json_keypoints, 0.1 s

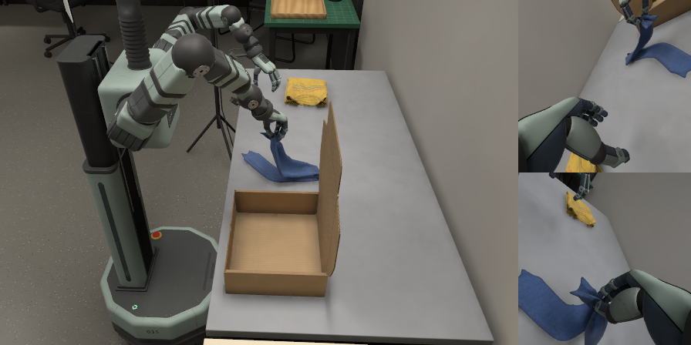R 438 -7 930, -1 1 -100, 79 62 0, 1, tips 14 36 103, 18 50 105, 3 49 105, -11 44 102. L 403 307 936, -1 0 -100, -90 44 1, 60, tips 13 -3 105, 17 -76 105, 4 -76 105, -11 -76 102. Base. Camera 440 -1156 1702, -3 78 -63, 100 4 0
{"right": {"points": [439.5, -8.4, 1049.8, 430.1, -13.7, 929.8, 446.7, -0.7, 929.8], "thumb": [14.1, 35.6, 102.9], "index": [17.8, 50.0, 105.2], "middle": [3.4, 48.6, 104.7], "ring": [-10.8, 44.2, 102.4]}, "left": {"points": [404.4, 307.1, 1056.2, 367.5, 324.5, 936.5, 438.9, 289.2, 935.9], "thumb": [12.8, -3.5, 104.7], "index": [17.3, -75.7, 105.5], "middle": [3.6, -75.8, 105.1], "ring": [-10.7, -76.2, 102.1]}, "base": [0.0, 0.0, 0.000]}

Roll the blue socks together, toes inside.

{"right": {"points": [435.1, -6.6, 1039.2, 426.3, -11.6, 919.2, 442.0, 0.8, 919.2], "thumb": [13.9, 46.9, 98.2], "index": [17.5, 41.1, 101.9], "middle": [3.8, 44.7, 102.8], "ring": [-10.7, 44.8, 102.3]}, "left": {"points": [404.3, 307.2, 1056.0, 367.2, 324.6, 936.3, 439.1, 289.1, 935.7], "thumb": [13.0, -3.2, 104.7], "index": [17.3, -75.9, 105.5], "middle": [3.6, -76.0, 105.1], "ring": [-10.7, -75.8, 102.5]}}
